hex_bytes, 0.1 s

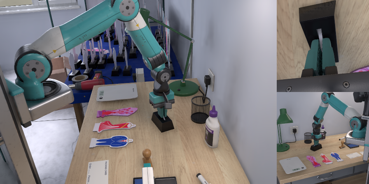R 59 626 960, 0 100 0, -93 0 -36, 4. Camera 686, -3 47 88, 100 7 0

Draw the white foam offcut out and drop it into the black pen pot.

8007F97AB800800800F26
